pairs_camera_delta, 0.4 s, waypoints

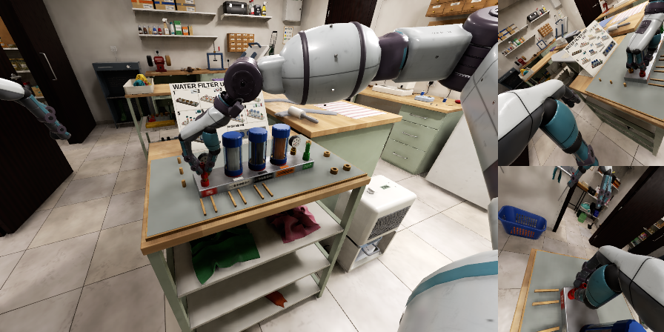R -125 1 531, 1 84 54, -99 -6 11, 2, tips 22 47 153, 34 68 154, 8 70 154. L -444 -40 378, 1 85 53, -14 53 -84, 119, tips 21 14 152, 30 -130 154, 6 -130 154. Camera 389, 0 -85 -52

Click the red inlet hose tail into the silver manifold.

R: position x=-1 y=+8 z=+5 grip=-2 thumb thumb_x=-1 thumb_y=+12 thumb_z=-4 index index_x=-2 index_y=-6 index_z=-2 middle middle_x=+0 middle_y=-10 middle_z=-5 | L: position x=+0 y=+0 z=+0
